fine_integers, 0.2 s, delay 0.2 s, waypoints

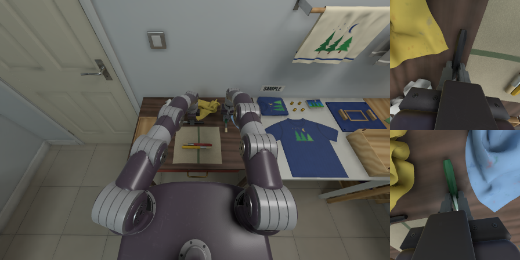R 622 -205 799, 0 0 -100, -9 -100 0, 17. L 601 18 799, 1 0 -100, -100 1 -1, 17. Base. Head 0 57. Camera 14 -1 1618, 54 0 -84, 0 -100 0
62187,-20471,79934,31356,-1446,3,1682,60059,1845,79855,-22042,22284,-79,1651,0,0,0,16,10008

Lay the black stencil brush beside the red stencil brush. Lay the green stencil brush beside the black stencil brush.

61349,-20631,82598,31334,-1444,85,1097,59506,1750,82586,-22111,22249,-119,1074,16,51,4,182,10013
